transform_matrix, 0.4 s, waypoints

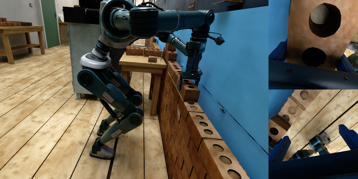R 402 -342 806, 0 0 -100, -54 -84 0, 110. L 483 -114 614, 0 0 -100, -100 1 0, 85. Base. Camera 154 -1032 979, -1 92 -40, 100 4 7
right matrix: 0.841 -0.541 -0.003 0.402 -0.541 -0.841 -0.001 -0.342 -0.002 0.003 -1.000 0.806; gripper: 0.110
left matrix: -0.008 -1.000 0.000 0.483 -1.000 0.008 0.003 -0.114 -0.003 0.000 -1.000 0.614; gripper: 0.085
base: 0.000 0.000 0.000

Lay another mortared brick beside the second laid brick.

right matrix: 0.841 -0.541 -0.004 0.402 -0.541 -0.841 -0.001 -0.343 -0.003 0.003 -1.000 0.806
left matrix: -0.008 -1.000 0.001 0.483 -1.000 0.008 0.008 -0.113 -0.008 -0.001 -1.000 0.611; gripper: 0.084
